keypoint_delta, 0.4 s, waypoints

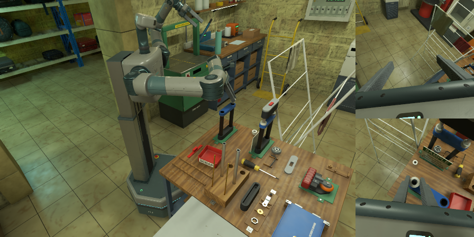R 307 634 1137, 47 87 -16, -32 0 -95, 30. L 139 282 1718, 75 66 -3, 26 -34 -90, 128. Base. Camera 1709, -4 56 83, 100 7 0

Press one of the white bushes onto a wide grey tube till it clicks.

R500505501497500490503500508 L500500500500500500500500500 B500500500
